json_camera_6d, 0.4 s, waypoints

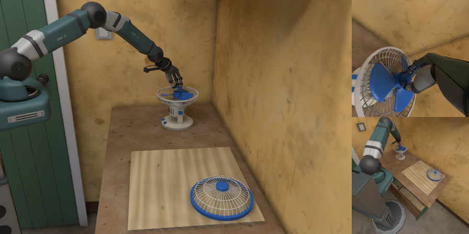R 8 -151 1655, 33 89 31, 42 -43 80, 23, tips 14 28 124, 24 66 125, 6 67 125. Base. Camera 777, 1 -90 -43
{"arm": {"position": [0.008, -0.151, 1.655], "rotation": [-0.848, 0.129, 0.513, 0.417, -0.434, 0.798], "gripper": 0.023, "thumb": [0.014, 0.028, 0.124], "index": [0.024, 0.066, 0.125], "middle": [0.006, 0.067, 0.125]}, "base": [0.000, 0.000, 0.000]}

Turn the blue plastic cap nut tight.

{"arm": {"position": [0.010, -0.150, 1.654], "rotation": [-0.352, -0.645, 0.678, 0.935, -0.212, 0.285], "gripper": 0.008, "thumb": [0.017, 0.041, 0.121], "index": [0.023, 0.058, 0.123], "middle": [0.006, 0.060, 0.123]}, "base": [0.000, 0.000, 0.000]}
